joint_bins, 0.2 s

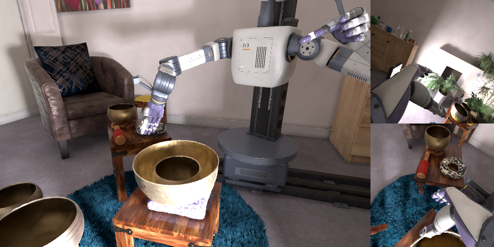R joints 74 19 -83 66 -126 102 2, 671 -183 466, 51 3 -86, -54 -77 -34, 90, tips 15 -6 124, 21 99 126, 4 99 125, -13 100 122, -28 97 106. L joints -3 68 29 140 32 -60 113, 507 357 817, 83 -46 -31, -55 -79 -29, 96, tips 15 12 123, 21 -106 124, 4 -106 125, -13 -107 122, -28 -104 102. Torso joints 280. Base. Camera 1132 498 781, -68 -65 -33, -69 72 -1

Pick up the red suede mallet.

125 138 137 129 135 132 146 238 128 128 128 128 128 128 128 128 128 128 128 128 128 128 128 121 129 124 122 124 153 118 255 128 128 128 128 128 128 128 128 128 128 128 128 128 128 128 127 128 128 128
